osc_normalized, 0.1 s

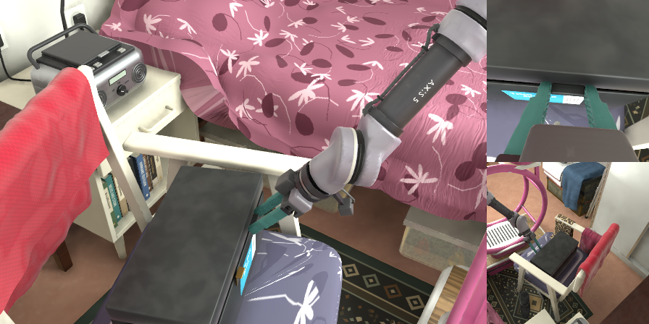R 75 -563 578, 22 -60 -77, -94 -34 0, 36. Camera 612 -212 1269, -62 -44 -65, -57 82 -1

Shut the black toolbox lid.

[0.000, 0.001, -0.009, 0.000, 0.000, 0.000, 0.23]
